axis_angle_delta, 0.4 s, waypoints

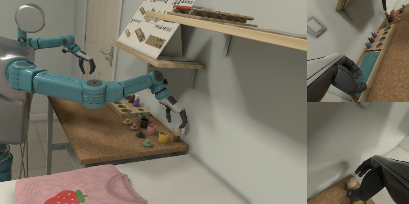R 721 -456 92, 28 14 -95, 43 -90 -1, 50, tips 15 14 124, 21 79 126, 4 79 125. L 526 288 122, 15 -9 -98, -85 49 -18, 23, tips 15 -28 124, 21 -65 125, 4 -66 125. Base. Camera 13 -1403 563, 49 81 -32, 87 -47 15

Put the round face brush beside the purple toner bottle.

right position: 1.3 -0.7 -2.5; rotation: -0.60 0.80 0.04 0.4; gripper: 5.0; thumb: 0.0 0.0 0.0; index: 0.0 0.0 0.0
left position: 0.0 0.0 0.1; rotation: -0.02 -0.01 1.00 0.3; gripper: 2.4; thumb: 0.0 0.0 0.0; index: 0.0 0.0 0.0; middle: 0.0 -0.1 0.0
base: 0.0 0.0 0.0
